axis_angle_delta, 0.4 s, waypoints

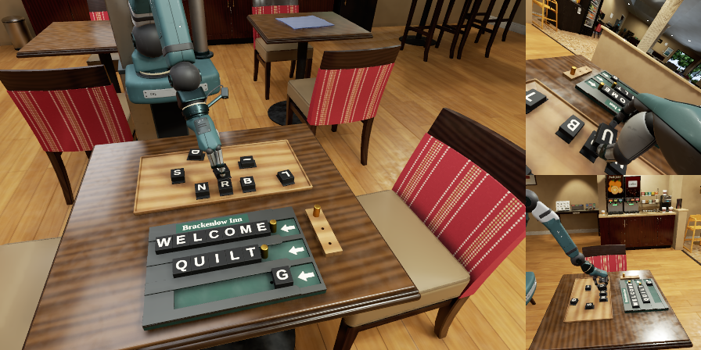R 531 107 836, 4 19 -98, 100 -7 3, 21, tips 15 21 124, 16 70 126, 7 44 65. Camera 1182 -1 1328, -74 25 -62, 32 95 1

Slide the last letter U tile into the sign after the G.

position: 12.6 3.6 0.4; rotation: 0.76 -0.44 -0.48 5.8; gripper: 0.6; thumb: 0.0 0.7 -0.1; index: 0.1 -0.7 -0.1; middle: 0.0 0.1 -0.1
